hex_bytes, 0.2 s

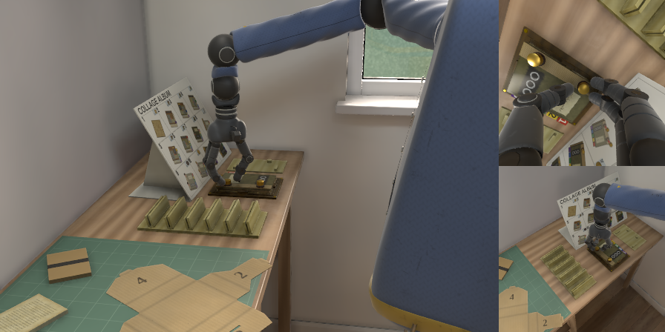R -72 604 1544, 0 100 0, -95 0 -32, 28, tips 0 -26 177, 15 24 178, -15 24 178. Base. Camera 654, -1 35 94, 100 2 0

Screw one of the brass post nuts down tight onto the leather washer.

7F480080081280234CD27800800800800800800800800800800800800
